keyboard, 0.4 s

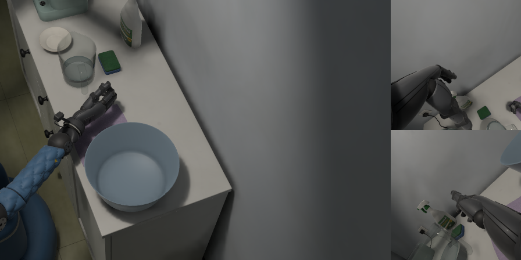R -142 1482 1051, -17 0 99, 99 0 17, 0, tips 67 95 79, 27 81 105, 6 85 111, -16 79 106. L -113 1145 1160, 0 100 0, -91 0 -41, 96, tips 17 13 122, 29 -106 123, 6 -107 125, -18 -107 121. Camera 1592, 10 85 52, 99 -12 0

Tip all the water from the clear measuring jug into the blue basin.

R> a23 f6 w30 q11
